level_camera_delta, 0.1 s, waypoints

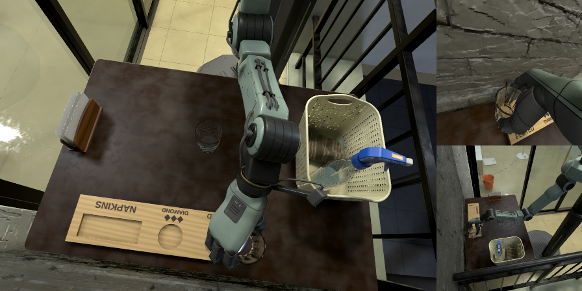R 94 560 -12, 27 92 -27, -73 1 -69, 61, tips 19 17 148, 27 97 150, 5 97 149, -16 91 145. Base. Camera 1401, 6 93 36, 100 -6 0

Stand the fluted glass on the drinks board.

R448513500500519501485t501515498i500489499m500495499r500500500 B500500499
